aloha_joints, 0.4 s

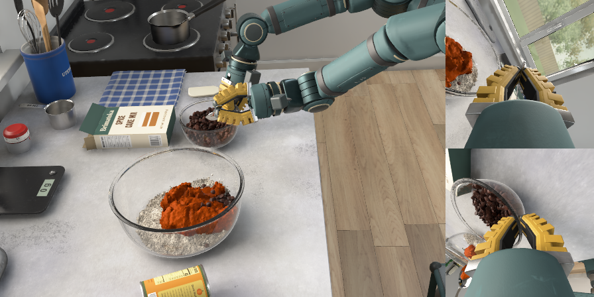R joints 20 60 32 54 -38 57 -122, 765 -229 70, 29 24 -93, -71 -60 -38, 2. L joints -25 52 -7 89 42 -61 14, 763 35 223, 97 26 0, 15 -56 82, 0. Torso joints 97. Camera 635 1008 813, 11 -81 -57, -99 -7 -8
[-0.438, 0.901, -0.114, 1.555, 0.732, -1.060, 0.248, 0.00, 0.345, 1.047, 0.565, 0.935, -0.656, 0.998, -2.135, 0.03, 0.097]

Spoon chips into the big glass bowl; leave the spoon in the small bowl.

[-0.453, 1.075, -0.061, 1.428, 0.754, -1.137, 0.359, 0.00, 0.344, 1.048, 0.564, 0.935, -0.658, 0.997, -2.136, 0.00, 0.097]
